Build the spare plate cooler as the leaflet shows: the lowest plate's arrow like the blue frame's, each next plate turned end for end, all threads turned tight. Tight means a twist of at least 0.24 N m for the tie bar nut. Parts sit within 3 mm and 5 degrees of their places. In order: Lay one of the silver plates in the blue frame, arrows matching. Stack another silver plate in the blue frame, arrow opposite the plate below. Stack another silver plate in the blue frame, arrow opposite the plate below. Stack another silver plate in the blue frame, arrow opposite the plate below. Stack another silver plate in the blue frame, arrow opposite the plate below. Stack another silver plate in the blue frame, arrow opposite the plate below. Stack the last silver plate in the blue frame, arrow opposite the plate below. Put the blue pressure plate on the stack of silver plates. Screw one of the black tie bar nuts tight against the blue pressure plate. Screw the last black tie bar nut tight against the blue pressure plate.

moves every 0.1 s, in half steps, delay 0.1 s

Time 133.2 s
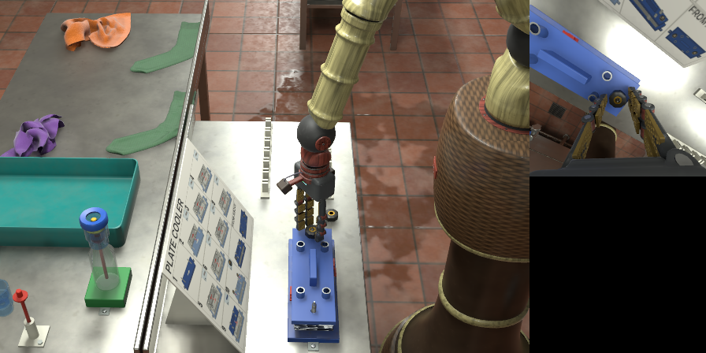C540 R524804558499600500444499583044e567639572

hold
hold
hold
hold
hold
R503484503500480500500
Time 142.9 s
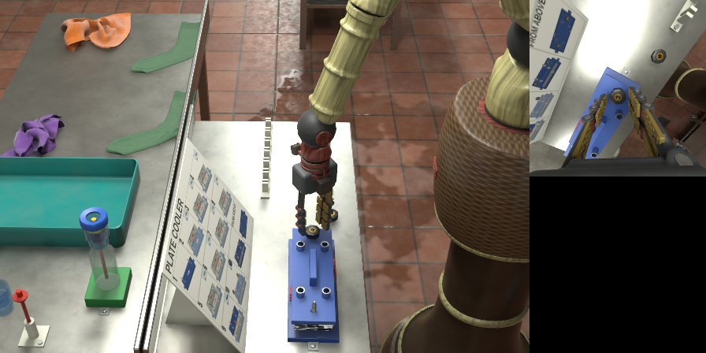C540 R524801558500600500574500568044e570638573

R504498501500376500479
R501508501500400500500
R503520503500432500500
R501518501500466500500
R501506501
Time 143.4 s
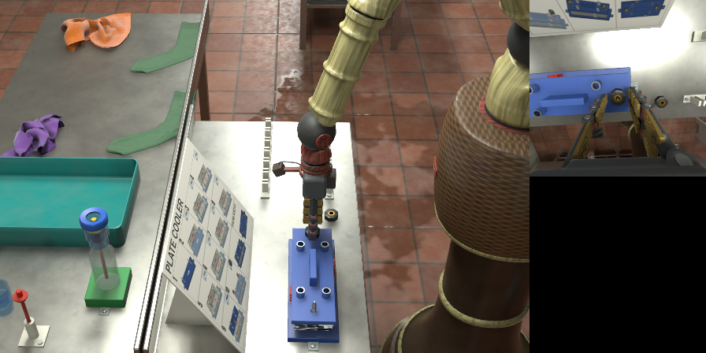C540 R524804558500600501498499600044e569641572

hold
hold
hold
hold
hold
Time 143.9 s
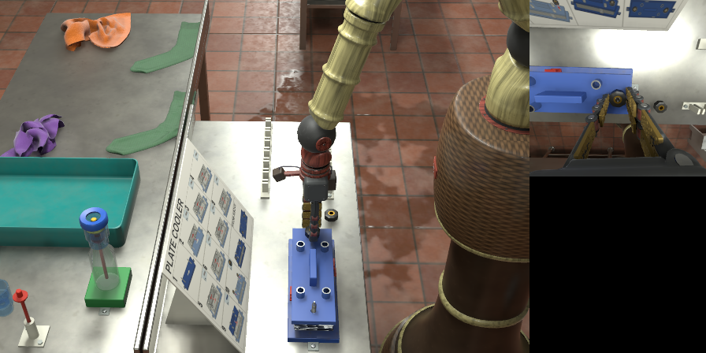C540 R524804558500600500497499600034e569641572

R501496501500548500500
R501496501499598501500
R501496501499626501500
R501496501499626501500
R501496501499626501500
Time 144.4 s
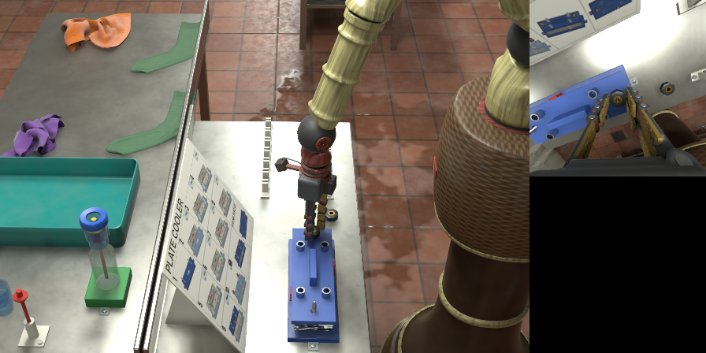C540 R524804558500600500557500582033e569641572

R501496501499628501500
R501496501499628501500
R501496501500628503500
R501496501501628501500
R500496503500628503500
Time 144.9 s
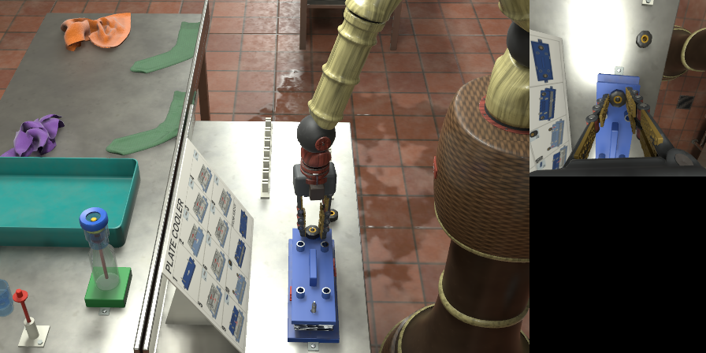C540 R524804558500600500599500487033e569641572

R500496503499628501500
R500496503500628503500
R500496503500628500500
R500496503500626500500
R501496501501626501500
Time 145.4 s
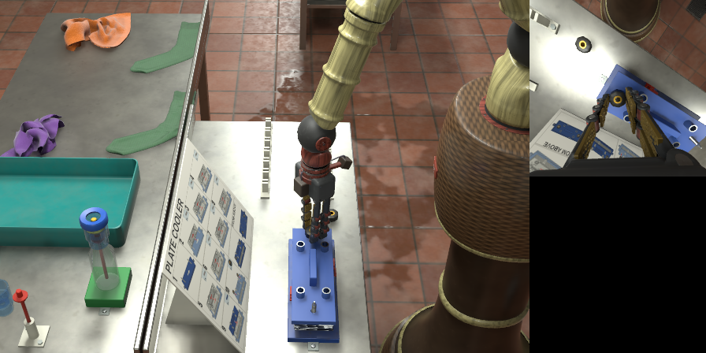C540 R524805558500600500533500405033e569641573

R501496501501628501500
R501496501501628501500
R501496501500628500500
R503496503501628501500
R503496503501628501500
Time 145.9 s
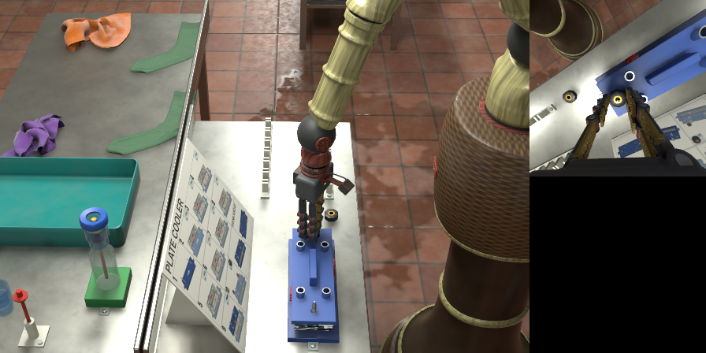C540 R524805558500600500431500428033e569641573

R503496503500628500500
R503496503499626501500
R503496503499626501500
R501496501501628501511
R501496501501628501500
